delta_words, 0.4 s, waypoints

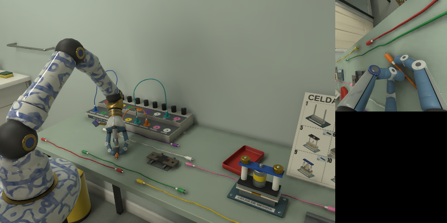R -237 608 963, 8 70 -71, -6 71 70, 21, tips 0 21 120, 15 7 147, -16 8 147. Base. Camera 626, -2 41 91, 100 5 0

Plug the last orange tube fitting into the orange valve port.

R right 1 down 5 tipaway 0 close 16t500500501i479494489m521493490 B500500500
